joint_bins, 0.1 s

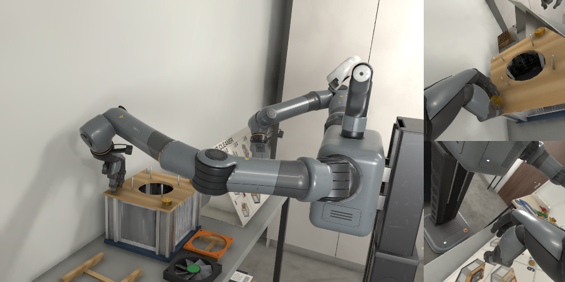R joints 88 107 -84 142 138 -62 -71, 336 -195 135, 0 0 -100, -34 94 0, 44, tips 17 16 123, 26 77 124, 6 77 124, -13 40 66. L joints 82 53 -62 58 118 -78 -54, 699 217 197, 1 0 -100, -26 97 0, 22, tips 19 -26 124, 25 -65 125, 6 -66 125, -13 -42 57. Torso joints 628. Base. Camera 62 1182 697, 32 -90 -29, -94 -35 6

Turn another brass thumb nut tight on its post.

128 128 128 128 128 128 127 119 128 128 128 128 128 128 128 128 128 128 128 128 130 142 115 154 114 153 175 66 128 129 128 128 127 128 128 127 128 128 128 128 128 128 128 128
